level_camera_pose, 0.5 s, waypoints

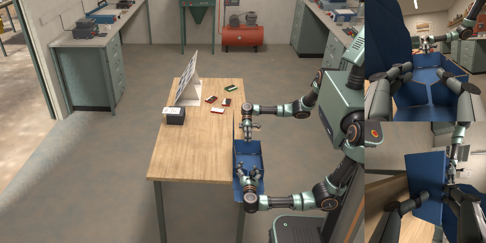R 334 1108 1389, -12 40 -91, -4 -92 -39, 21, tips 0 -2 138, 12 37 148, -12 37 148. L 297 1072 1153, 13 -1 99, 98 17 -13, 47, tips 0 31 145, 12 -34 147, -12 -33 146. Base. Camera 1955, -2 56 83, 100 4 0
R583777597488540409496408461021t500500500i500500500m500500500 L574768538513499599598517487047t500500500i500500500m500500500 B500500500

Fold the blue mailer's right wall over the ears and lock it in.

R582775597488554417493416446038t500470508i500488498m500489499 L574770538513500599598516487052t500504500m500499501
